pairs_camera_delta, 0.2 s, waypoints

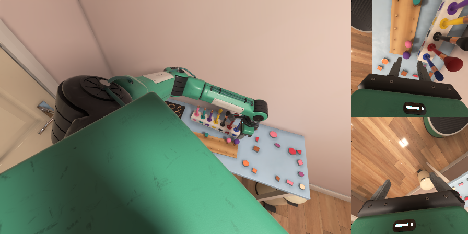R 624 575 351, 0 54 84, -62 -66 43, 110. L 344 85 811, -1 54 84, 26 -81 52, 44. Base. Head 52 57. Camera 863, 0 -54 -84

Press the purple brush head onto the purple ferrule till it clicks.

R: position x=+0 y=+0 z=+0 rotation rx=+0.0 ry=+0.1 rz=+0.0 | L: position x=+9 y=+32 z=+31 rotation rx=+0.2 ry=+0.4 rz=-0.1 | base forward=+0 left=+0 turn_left=+0.0 | head pan=-0.2 tilt=+0.0
